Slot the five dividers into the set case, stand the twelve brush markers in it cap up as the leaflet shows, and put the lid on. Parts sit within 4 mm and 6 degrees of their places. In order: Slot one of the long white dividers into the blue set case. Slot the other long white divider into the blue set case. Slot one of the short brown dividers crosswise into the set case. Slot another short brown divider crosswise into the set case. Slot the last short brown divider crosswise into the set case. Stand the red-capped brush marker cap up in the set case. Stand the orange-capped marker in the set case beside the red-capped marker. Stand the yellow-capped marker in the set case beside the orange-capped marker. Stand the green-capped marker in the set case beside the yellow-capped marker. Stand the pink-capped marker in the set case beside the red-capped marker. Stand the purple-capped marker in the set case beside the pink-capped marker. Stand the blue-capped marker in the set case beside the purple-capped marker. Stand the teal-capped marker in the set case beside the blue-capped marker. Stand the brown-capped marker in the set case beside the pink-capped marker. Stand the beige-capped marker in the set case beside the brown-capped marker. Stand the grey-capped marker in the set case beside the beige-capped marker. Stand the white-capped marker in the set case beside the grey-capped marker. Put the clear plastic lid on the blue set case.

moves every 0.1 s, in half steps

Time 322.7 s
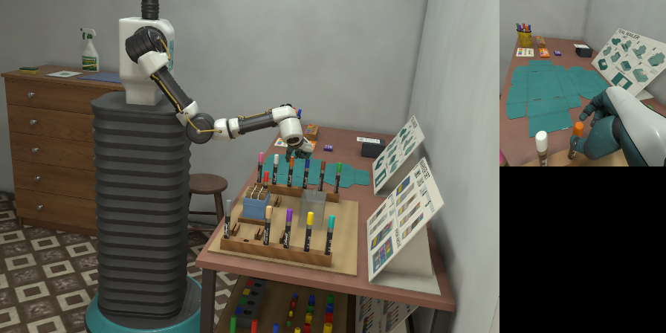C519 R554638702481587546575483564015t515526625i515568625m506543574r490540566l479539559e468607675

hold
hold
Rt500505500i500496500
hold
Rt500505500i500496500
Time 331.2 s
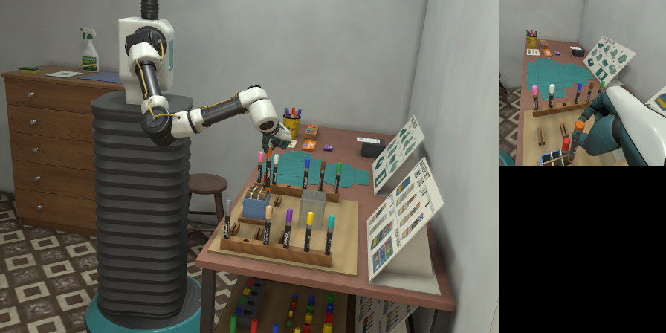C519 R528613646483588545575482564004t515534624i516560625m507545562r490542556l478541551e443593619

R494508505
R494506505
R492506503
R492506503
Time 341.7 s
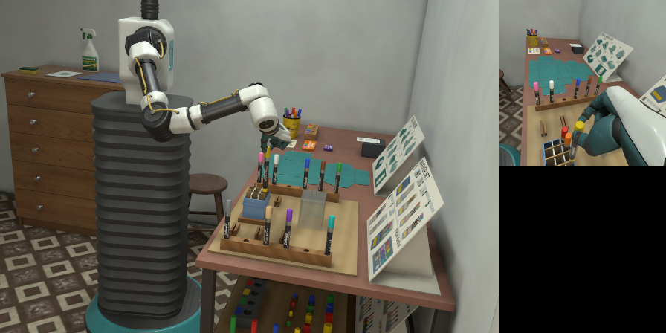C519 R527611640479587544576486564003t515534624i516560625m507545563r490543556l478542551e444589616

R504498515
hold
R498496501
hold
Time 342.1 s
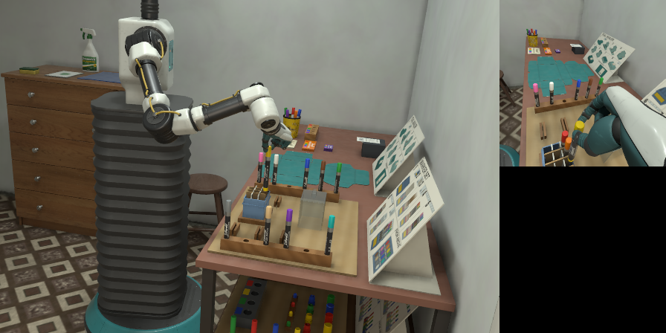C519 R528611641479587544576486564003t516534624i516560625m507545563r490543556l478542551e445590618

hold
R498500501
R496506501
R494508499
R496508501
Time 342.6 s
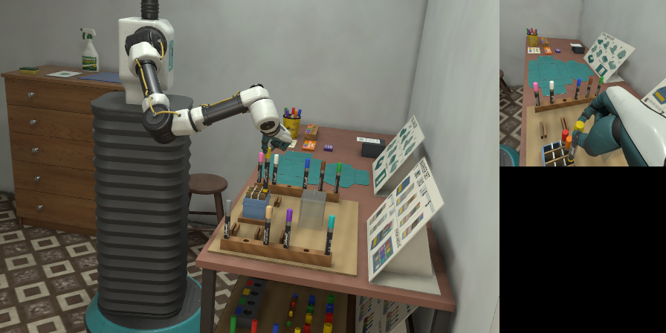C519 R528613641479587544576486564003t516534624i516560625m507545563r490543556l478542551e444590618

R495508504
R494508505
R492506503
R492506503
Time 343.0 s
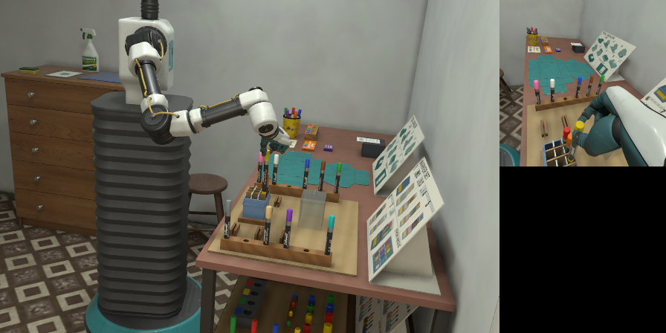C519 R527615641479587544576486564003t516534624i516560625m507545563r490543556l478542551e443591617

R492506503
R495508504
R497508502
R500508503
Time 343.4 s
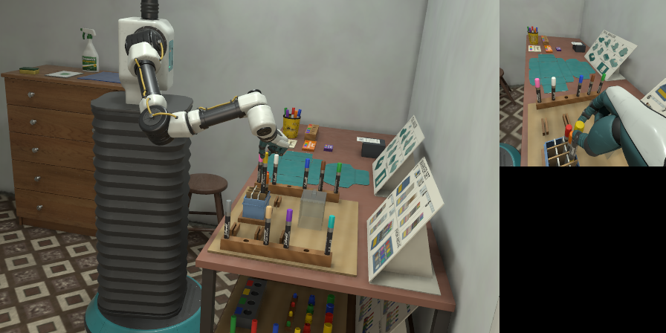C519 R526617641479587544576486564003t516534624i516560625m507545563r490543556l478542551e442591618

R500508503
R500506503
hold
hold
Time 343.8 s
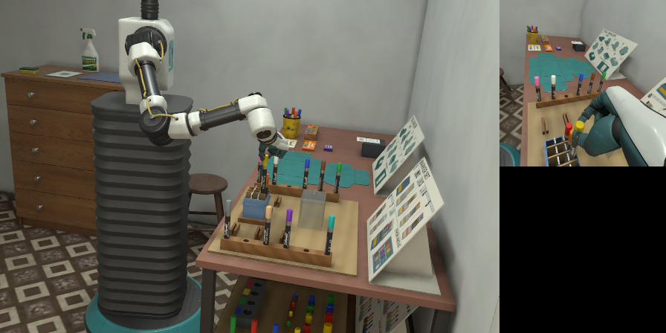C519 R526619641479587544576486564003t516534624i516560625m507545563r490543556l478542551e442592618

R500506503497500500500
R501520502t501514495i502488496
R501532502t501513496i502489497
R501536502t501512496
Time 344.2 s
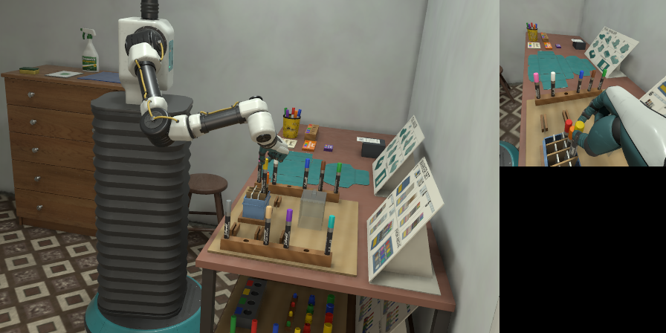C519 R526623641479588544576486564003t515534624i516561625m507545563r490543556l478542551e442594620

R501540502t502511496i502490497
R501540502
R498538501i501490497
R498532501t501510497
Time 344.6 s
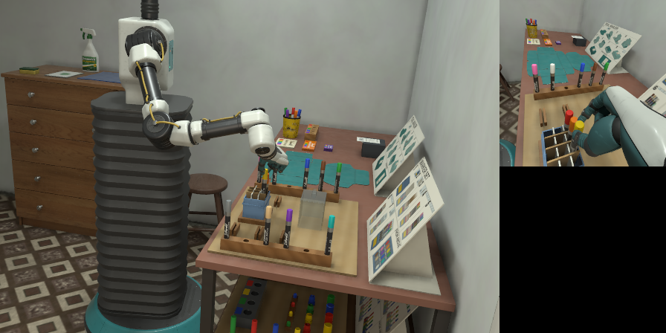C519 R527632641479588544576486564004t516534624i516561625m507545563r490543556l478542551e443597623

R498526501
R500518503
R500510503i501491497
hold
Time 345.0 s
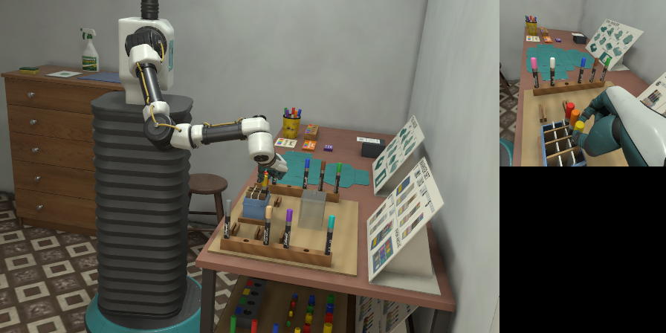C519 R527637641479588544576486564004t516534624i515561625m507545563r490543556l478542551e443599625

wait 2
R498496501t501505499i501495499
R496494501t501500500i500499500
R494490499t500498500i500502500
R494486499t500496500i500504500
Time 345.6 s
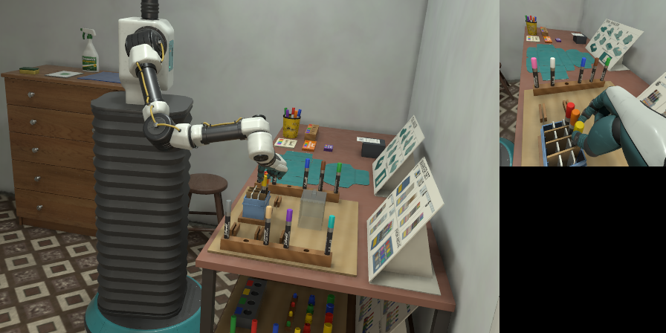C519 R526636641479588543576486564006t516532624i515562625m507545563r490543556l478542551e443599625

R498474501t500496500i500505500
R505464506500502500500m500500501
R523462521500510500500t500497500m500499505r500500503l500499501
R543468535500518500500t500497500i500501500m500499506r500498506l501498505
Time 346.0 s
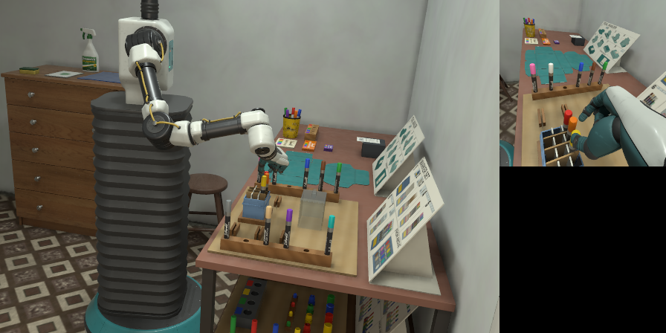C519 R528631642481588544578486561012t516528624i515567625m507544564r490543557l478542551e443597624

R564480550499524498500m500500506r500496505l500498504
R577490560500530497500m500500504r500498505l501498504
R583496565500532497500m499501504r500500502l500499505
R583498565499532498500i499501500r500500502
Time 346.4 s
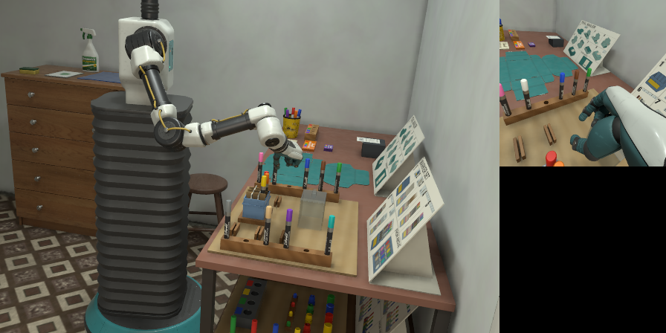C519 R544628653491588547588485545014t516526624i516567625m507544571r490541563l479539556e451603635

R586498566499532498500m500500502r500500502
R586498566500534497500m500500502r500500502
R583498565500534497500t499500500r500500502
R583498565499534498500m500500502
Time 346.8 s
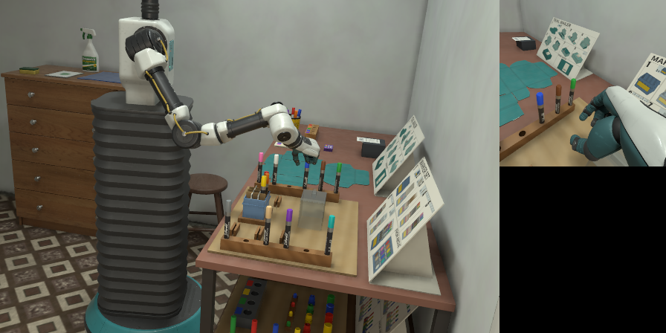C519 R563629667502587549596485523015t515526624i515568625m506544573r490541565l478539559e462607654

R584496567499534498500i500499500
R586496568498534497500
R584498567498534497500
R582498564499534498500
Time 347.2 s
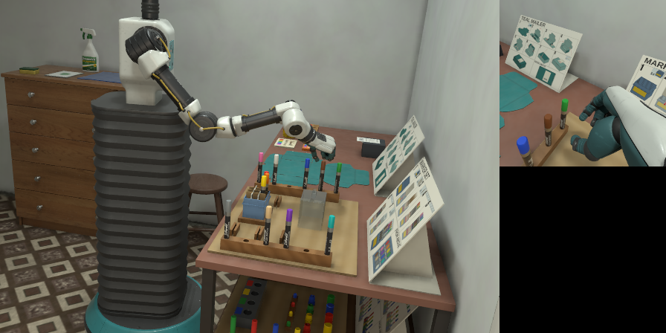C519 R581628680515587547599484499015t515526624i515568625m506544574r490540566l478539559e473603673

R575502561499530498500
R567508557498526497500
R547524543498520497500
R526538528
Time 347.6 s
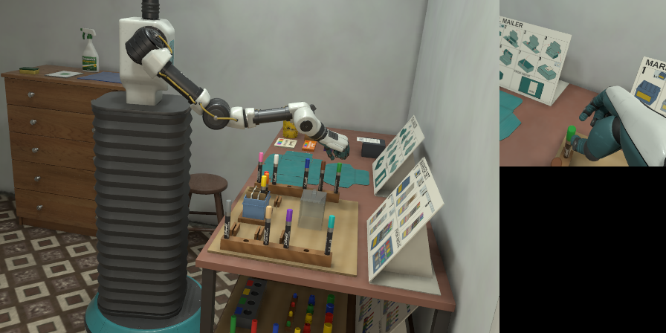C519 R596631691524587543597483482015t515526624i515568625m506544574r490540566l478539559e481595685

R511542514499504498500
R504532509
R499518506
hold
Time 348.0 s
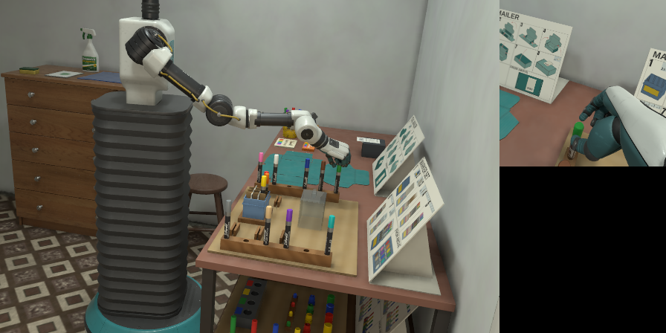C519 R598638693525587543596482480015t515526624i515568625m506544574r490540566l478539559e483592686

hold
hold
Rt500504500i500495500
hold
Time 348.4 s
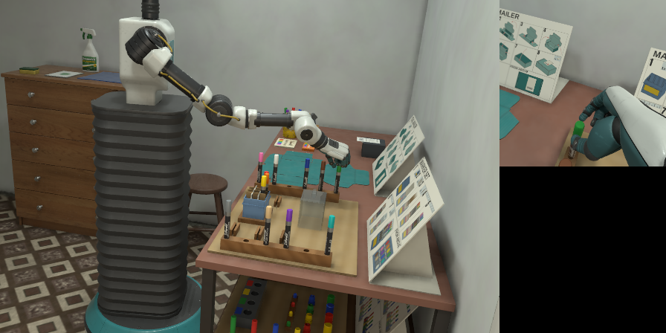C519 R598638693525587542596482480012t515528624i515566626m506544574r490540566l478539559e483592686

Ri500494500
Rt500503500i501494500
Rt500503500i501494500
Rt500503500i501494500
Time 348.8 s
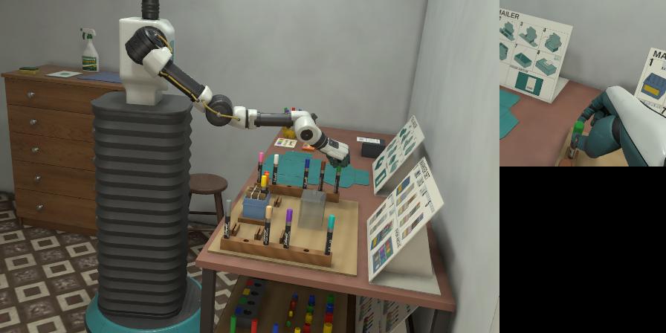C519 R598638693525587542596482480006t515531624i516560626m506544574r490540566l478539559e483592686

Ri500496499
Rt501509497i501490496m500500498r500500498l501501498
Rt502515495i503485494m500500497r500500497
Rt502517494i503484493l501501497
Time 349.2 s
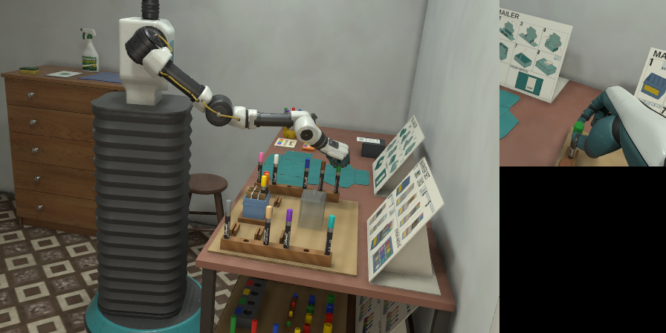C519 R598639693525587542596482480005t515531624i516558625m506544572r490541564l479540558e483592686

R500492503t502517495i503484494m500500497r500500497
R500478503t501517495m500500497r500500497l500500498
R497460502m500500497l500500498
R494442502m500500497r500500497l500500498
